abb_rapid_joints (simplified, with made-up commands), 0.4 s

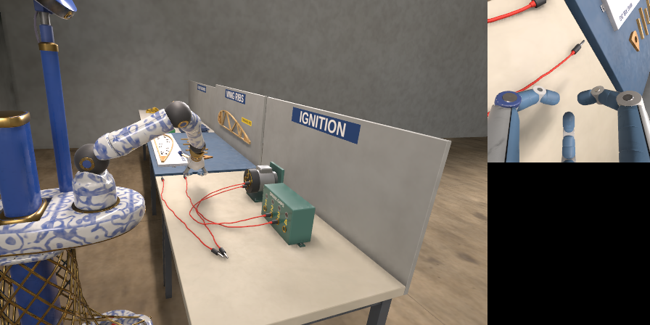R joints 12 57 54 103 -24 16 18, 500 368 88, 8 64 -76, 92 25 31, 29, tips 0 -23 132, 20 11 132, -20 11 132. Torso joints 584. Base. Camera 198 -1091 625, 35 89 -30, 93 -35 7
MoveAbsJ [12.0,56.8,53.8,103.0,-24.1,16.0,17.8], v10, fine, tool0;
g_MoveTo 29.4;
Set_thumb [0.0,-22.9,132.5];
Set_index [19.7,10.9,132.5];
Set_middle [-19.7,11.3,132.2];
Set_torso [583.6];
Set_base [0.0,0.0,0.0];

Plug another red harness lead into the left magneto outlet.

MoveAbsJ [3.2,65.5,54.4,92.4,-27.1,20.9,13.7], v200, fine, tool0;
g_MoveTo 29.5;
Set_thumb [0.0,-22.8,132.5];
Set_index [19.8,11.1,132.6];
Set_middle [-19.7,11.3,132.1];
Set_torso [585.1];
Set_base [0.2,-0.1,0.0];
